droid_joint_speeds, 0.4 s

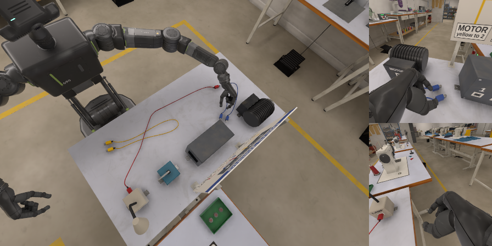R joints 59 76 -32 113 69 -64 84, 547 -344 186, 32 57 -76, 81 -58 -10, 12, tips 15 28 125, 15 66 126, 7 44 74, -10 40 66, -22 39 60. L joints 88 62 -78 43 115 -45 12, 663 561 78, 29 -53 -80, -85 -52 3, 12, tips 15 -27 125, 15 -65 125, 6 -44 74, -10 -40 66, -21 -39 60. Torso joints 173. Base. Camera 806 38 928, -23 30 -93, 64 76 9

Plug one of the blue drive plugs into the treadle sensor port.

[-0.07, 0.16, 0.03, 0.05, 0.03, 0.17, -0.20, 0.87, 0.000, 0.000, 0.000, 0.000, 0.000, 0.000, 0.000, 0.000, 0.000, 0.000, 0.000, 0.000, 0.000, 0.000, 0.000, -0.13, -0.11, 0.08, -0.16, 0.08, 0.07, -0.12, 0.87, 0.000, 0.000, 0.000, 0.000, 0.000, 0.000, 0.000, 0.000, 0.000, 0.000, 0.000, 0.000, 0.000, 0.000, 0.000, 0.000, 0.000, 0.000, 0.000]
